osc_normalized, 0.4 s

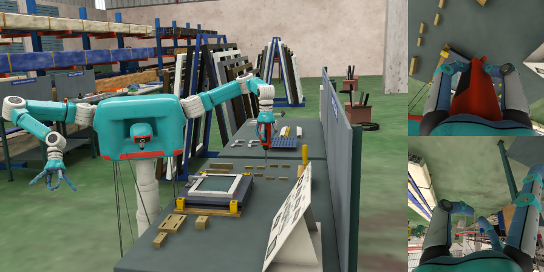R 444 -346 174, 57 0 -82, 58 71 40, 14, tips 0 -14 111, 96 0 109, 0 13 111, -96 0 109. L 261 594 279, 0 -2 -100, 55 84 -1, 35, tips 0 23 122, 24 0 122, 0 -25 122, -24 0 122. Base. Camera 2013 146 712, -97 9 -22, 10 99 -5

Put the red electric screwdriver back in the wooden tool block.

[-0.004, 0.000, 0.004, 0.000, 0.000, 0.000, 0.79, 0.000, 0.000, 0.000, 0.000, 0.000, 0.000, 0.000, 0.000, 0.000, 0.000, 0.000, 0.000, -0.115, 0.677, -0.001, -0.003, 0.005, 0.180, 0.68, 0.000, 0.000, 0.000, 0.000, 0.000, 0.000, 0.000, 0.000, 0.000, 0.000, 0.000, 0.000, 0.000, 0.000, 0.001]
